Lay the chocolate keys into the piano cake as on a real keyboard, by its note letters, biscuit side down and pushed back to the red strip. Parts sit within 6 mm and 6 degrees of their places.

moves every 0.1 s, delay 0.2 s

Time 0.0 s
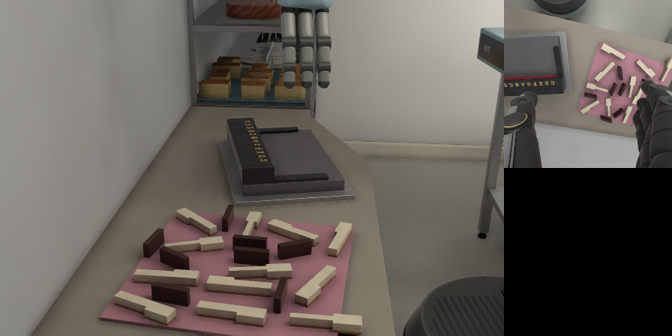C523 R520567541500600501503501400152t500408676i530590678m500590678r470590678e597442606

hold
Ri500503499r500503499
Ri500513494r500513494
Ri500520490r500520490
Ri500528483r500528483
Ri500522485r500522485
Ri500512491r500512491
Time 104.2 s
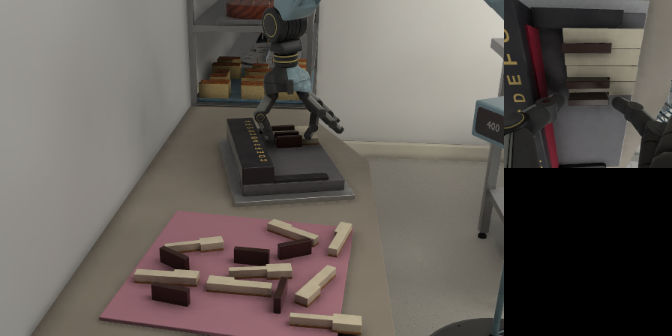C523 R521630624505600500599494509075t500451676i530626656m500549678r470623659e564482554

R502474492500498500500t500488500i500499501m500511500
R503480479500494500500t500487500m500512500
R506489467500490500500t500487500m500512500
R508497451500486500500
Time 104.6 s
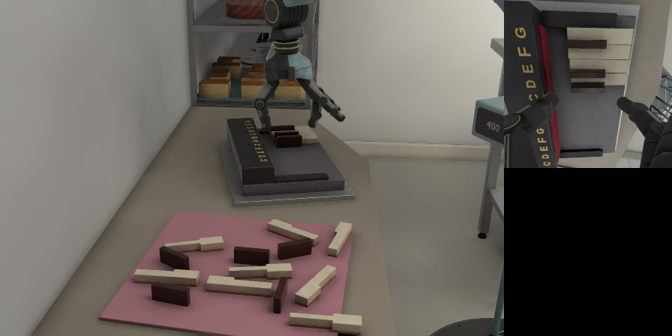C523 R522621620505600501599495513099t500438676i530625657m500561678r470623659e570476550

R510499440500483500500
R511500433500481500500
R511500431500480500500
R511500431499479500500
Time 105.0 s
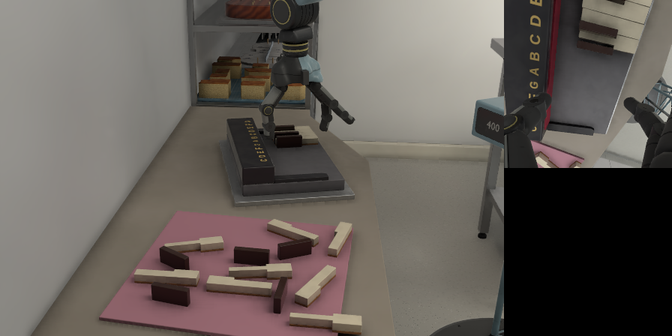C523 R526620597504600502593495535116t500430676i530625657m500569678r470623659e581468540

R511499431499479500500
R511499431499480500500
R511500431499480500500
R512501431499480500500
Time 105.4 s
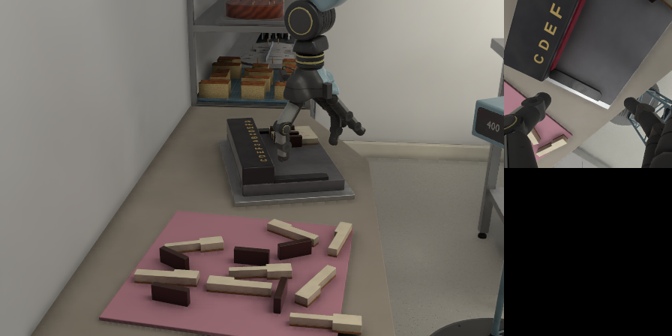C523 R530620571503600503581496559116t500429676i530625657m500569678r470623659e590463532

R511503431499480500500
R512509431499480500500e513499483
R511516434499481500500e505503482
R510521442499483500500e498508481
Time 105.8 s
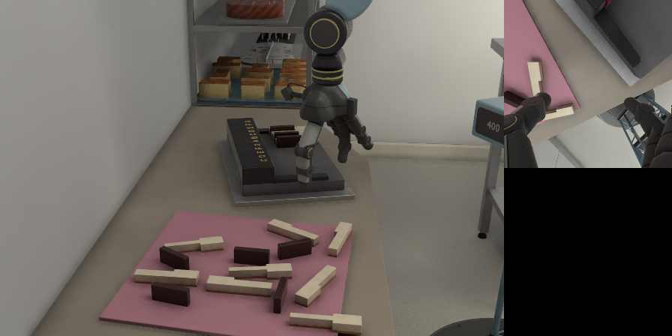C523 R535621542502600503560496580116t500429676i530625657m500569678r470623659e600460523

R508523451499486500500
R505519466499490500500
R503512480499494500500
R501505491
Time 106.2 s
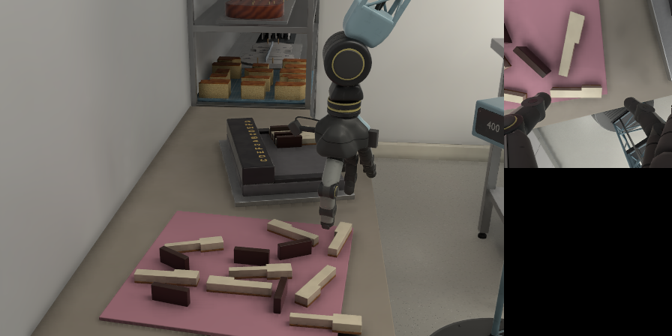C523 R539630519501600504540496592116t500429676i530625657m500569678r470623659e601463514

hold
R500500500499500500500
hold
hold
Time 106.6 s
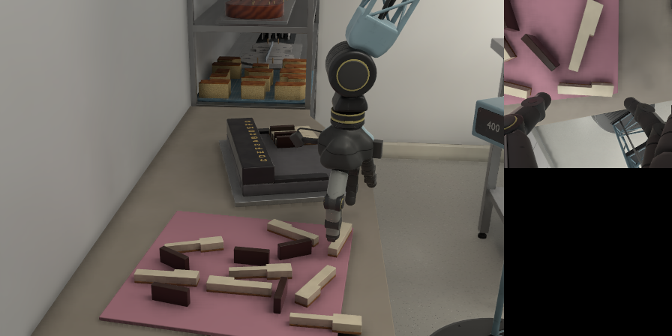C523 R540632515501600503536497593116t500429676i530625657m500569678r470623659e600464512

hold
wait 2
R499500501
hold
hold
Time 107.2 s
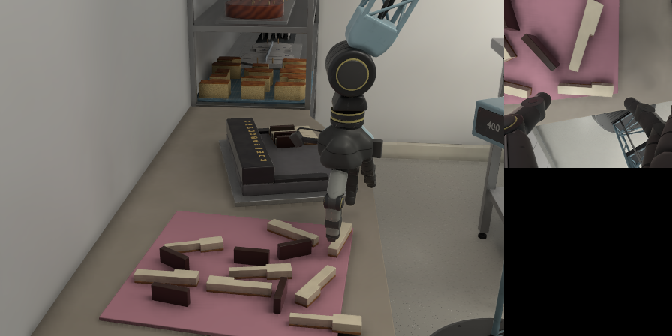C523 R540632516501600503536497593116t500429676i530625657m500569678r470623659e599464512

hold
R500507499
R499514498
R499520498
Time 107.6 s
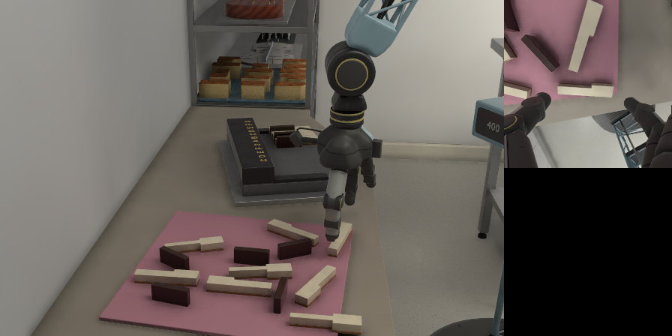C523 R539633516501600503536497593116t500429676i530625657m500569678r470623659e598465512

R500521498
R500517500
R500512500
hold
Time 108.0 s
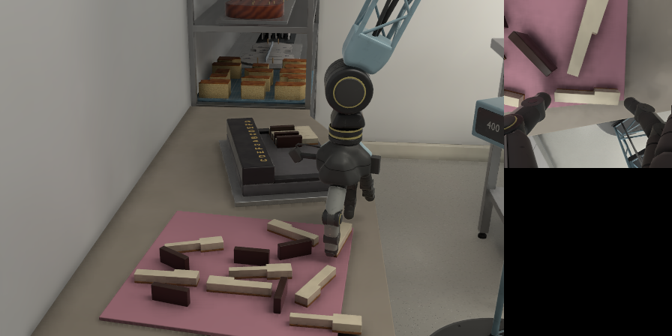C523 R539640515501600503536497593116t500429676i530625657m500569678r470623659e593469510

hold
hold
R500500500
Rt500506500i500502498m500493501
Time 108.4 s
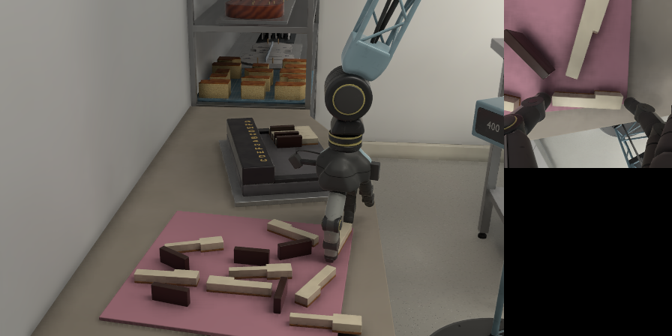C523 R539642515501600503536497593116t500429676i530625657m500569678r470623659e591470510

hold
Rm500493501
Rt500505500m500493500
Rt500507500m500493500
Rt500508501
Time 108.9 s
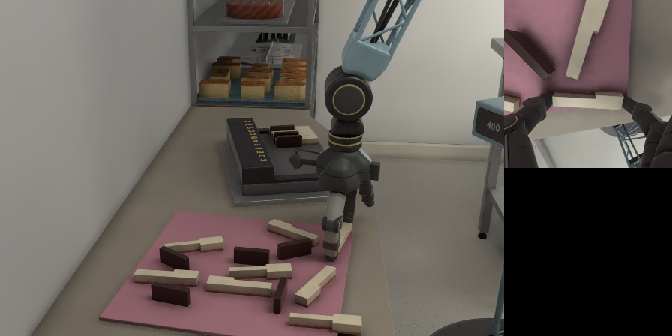C523 R539642515501600503536497593106t500433676i530626655m500563679r470623659e591470510

Rt500510501
Rt500511501m500493501
hold
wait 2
R500493500
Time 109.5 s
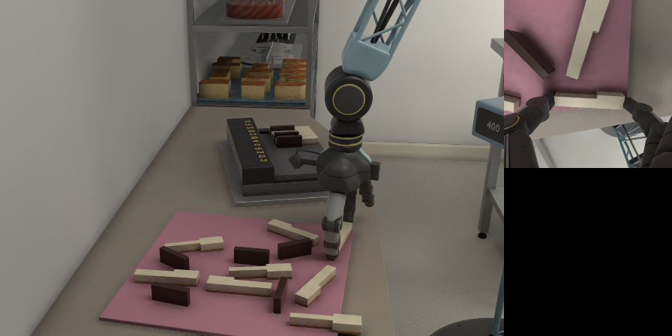C523 R539642515501600502536497593105t500437676i530626655m500566679r470623659e591470510

R500485501
R500471503
R499461508500502500500
R498457519500505500500
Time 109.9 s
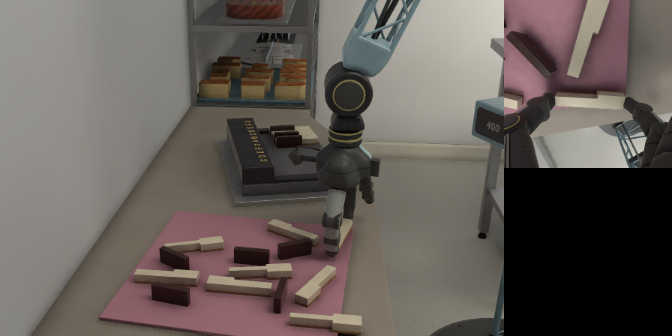C523 R539639515501600502536497593105t500438676i530626655m500566679r470623659e593469510

R496463532500509500500
R494476546500513500500
R493488558500516500500
R492496565500518500500
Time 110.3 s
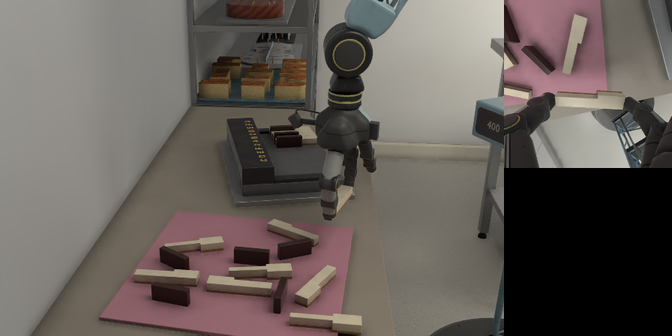C523 R538623522501600502543498590105t500438676i530626655m500566679r470623659e605460517

R493499568501519499500
R493500568501519499500
R492500567501519500500
R492500568501519500500
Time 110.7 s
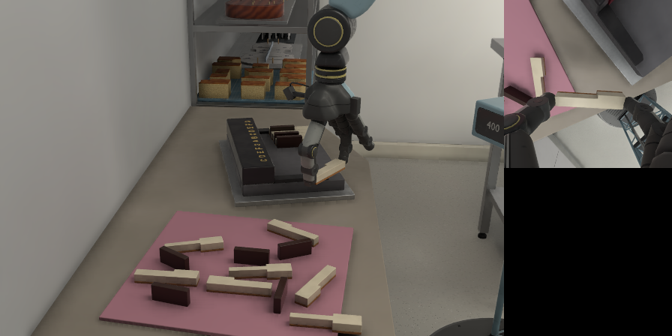C523 R535620548501600501564498577105t500438676i530626655m500566679r470623659e601459526

R492500568501519500500
R492500568501519500500e476510525
R493500568500519500500
R493501568500519500500
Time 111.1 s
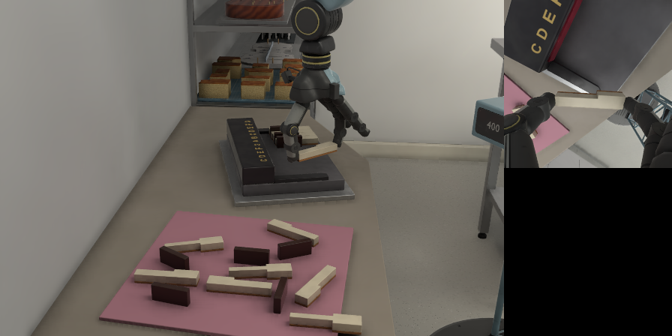C523 R531620577502600501583498556105t500438676i530626655m500566679r470623659e591462534

R493502565501518500500
R493505556501516500500
R495508546501513500500
R497508532501509500500
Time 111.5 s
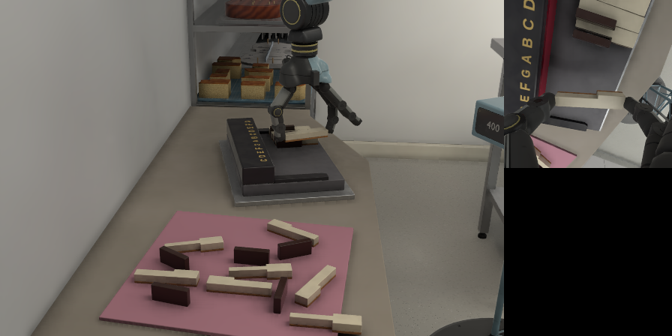C523 R528621608503600500596497528105t500438676i530626655m500566679r470623658e577470548

R498506520501506501500
R499502509
hold
hold
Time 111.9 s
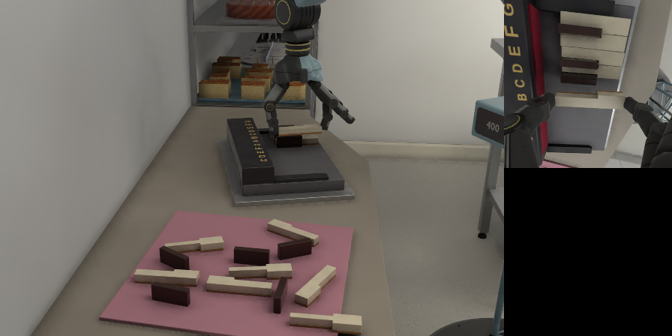C523 R526623620503600500599497517105t500438676i530626655m500566679r470623658e572474552

hold
hold
R501505498
R503510497499500499500
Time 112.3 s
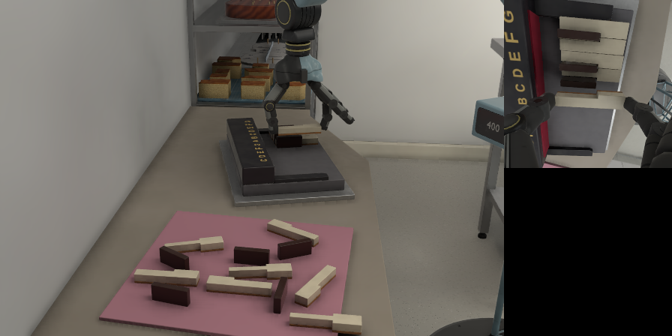C523 R526624620502600501599498516105t500438676i530626655m500566679r470623658e572474553

R502516498
R500518501
R500517502
R500514504
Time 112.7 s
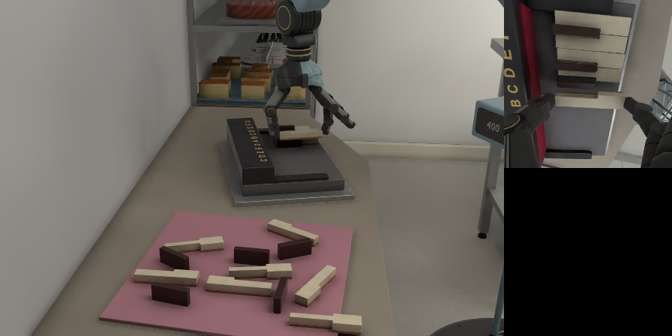C523 R527628620503600500599497516105t500438676i530626655m500566679r470623658e569477554

R500508505
R499504505
R500502504
R500501503
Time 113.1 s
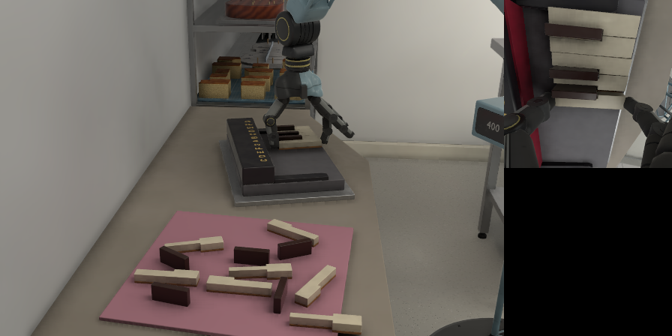C523 R527633621503600500599497516105t500438676i530626655m500566679r470623658e566479556

hold
hold
hold
hold
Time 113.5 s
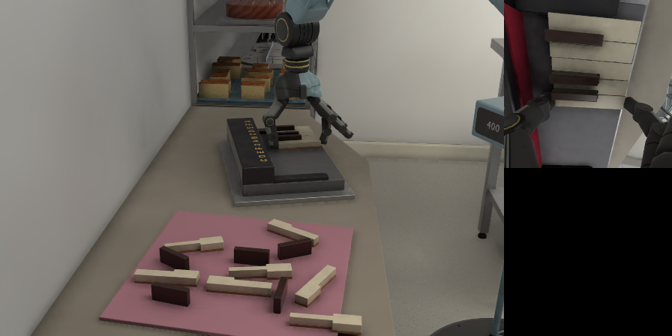C523 R526634622503600500599497516105t500438676i530626655m500566679r470623658e566480557

Rt500495500m500504500
Rt500493499m500505499
Rt500492499m500507499
hold
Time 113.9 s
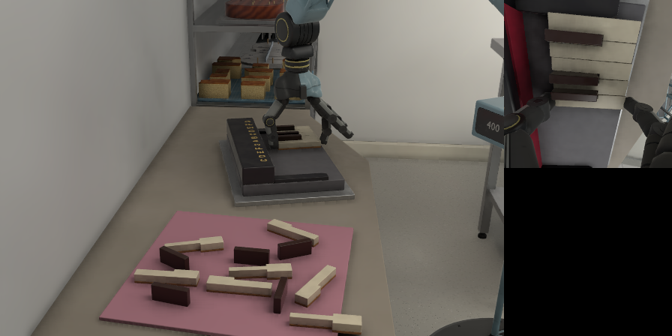C523 R526634622503600500599497516108t500436677i530626655m500568679r470623658e566480557

Rt500496500m500501500
Rm500498500
hold
hold
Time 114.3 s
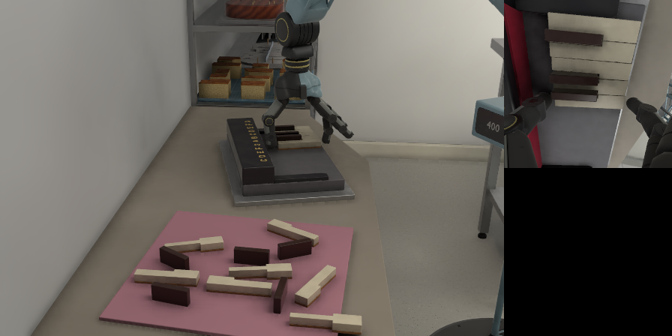C523 R527634622503600500599497516119t500430676i530626655m500573678r470623658e566480557

hold
R500494500i500498502m500498500
R500486500
R500475497500498500500
R499469492500495500500
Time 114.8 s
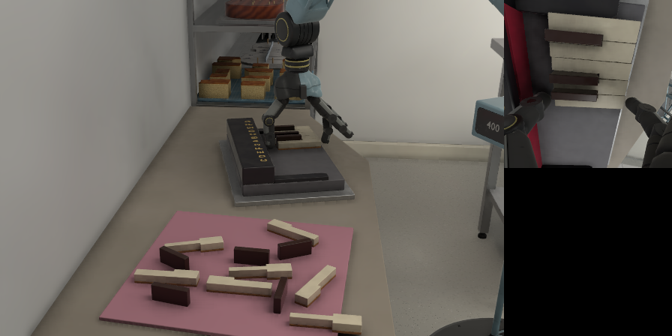C523 R526632623503600500599497516118t500429676i530626656m500570678r470623658e567478556

R498472482500488500500
R497482470500481500500
R495492456500471500500
R494497445500464500500
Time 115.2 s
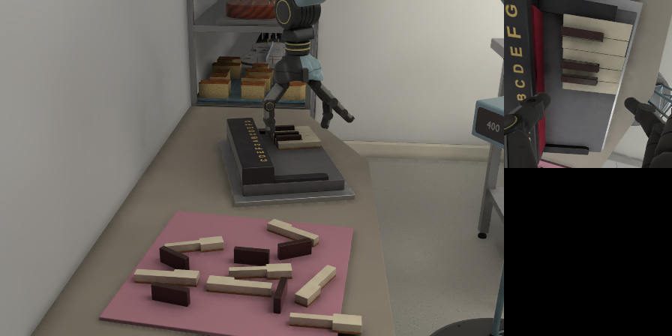C523 R526621617503600500596497528117t500429676i530625657m500570678r470623658e576471551

R494499439500460500500
R493500435500458500500
R493500434500457500500
R493500434500457500500
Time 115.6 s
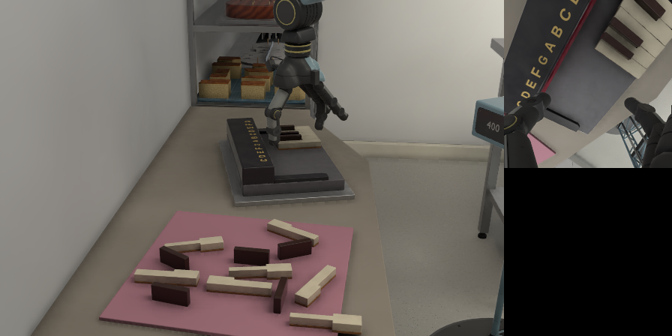C523 R524620594502600502568497573117t500429676i530625657m500569678r470623658e585465544

R494500434499457500500
R493500434499457500500
R493502435499457500500
R493505435499457500500
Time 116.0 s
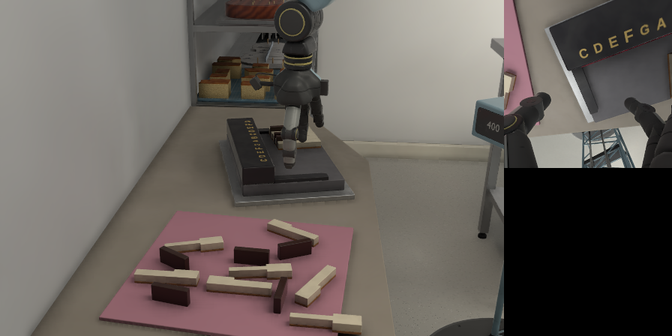C523 R521620566500600503511497599117t500429676i530625657m500569678r470623658e590462538

R494511436499458500500
R494516437499460500500
R495521445499465500500
R496522456499471500500
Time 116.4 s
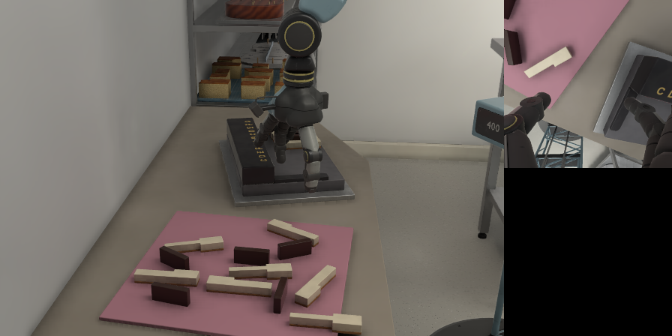C523 R519623539499600503450497587117t500429676i530625657m500569678r470623658e589464532

R497517471499480500500
R498510482499489501500
R499504492499495501500
hold
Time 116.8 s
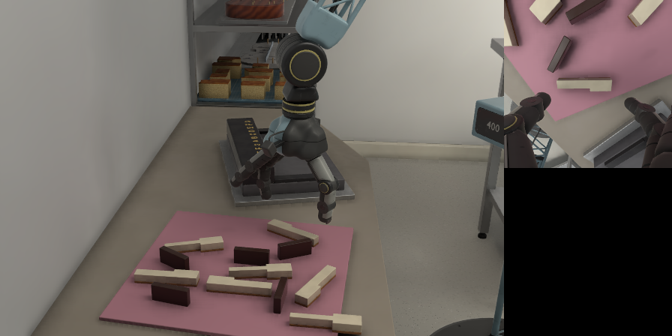C523 R517631523498600502421497561117t500429676i530625657m500569678r470623658e584468529

hold
hold
R501507501
R501515501500501499500
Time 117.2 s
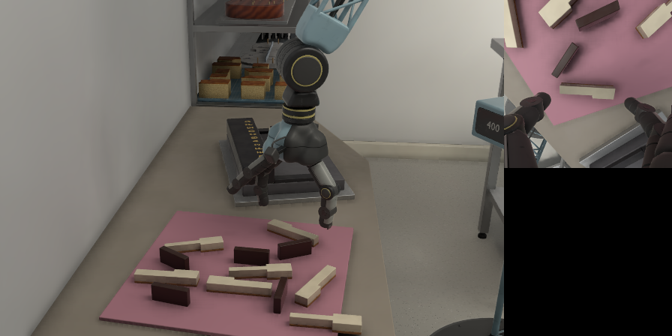C523 R517632521498600502420497559117t500429676i530625657m500569678r470623658e584468529

R500521501
R499521501
R501517501
R500511500
